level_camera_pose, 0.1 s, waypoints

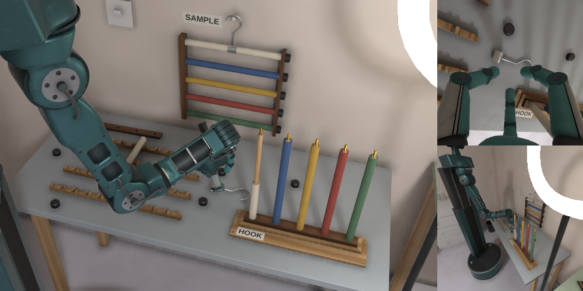R 21 951 998, 25 92 29, 91 -12 -39, 42, tips 0 -29 152, 25 14 152, -26 15 152. Base. Camera 1759, 1 64 76, 100 -2 0
R505738500525592529591488461042t500500500i500500500m500500500 B500500500

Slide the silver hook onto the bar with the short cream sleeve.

R505738502519596522593490464043t500500501i500500501m499500500
